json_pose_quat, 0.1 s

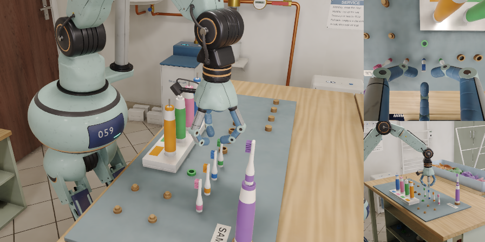R 514 -43 113, -1 0 -100, 17 99 0, 30, tips 0 -23 133, 20 12 133, -20 12 133. Base. Camera 895 -604 486, -58 69 -43, 76 64 0
{"arm": {"position": [0.514, -0.043, 0.113], "rotation": [0.004, -0.084, -0.996, 0.002], "gripper": 0.030, "thumb": [0.000, -0.023, 0.133], "index": [0.020, 0.012, 0.133], "middle": [-0.020, 0.012, 0.133]}, "base": [0.000, 0.000, 0.000]}

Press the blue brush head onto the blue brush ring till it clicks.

{"arm": {"position": [0.521, -0.043, 0.097], "rotation": [-0.002, -0.084, -0.996, 0.001], "index": [0.020, 0.011, 0.133]}}
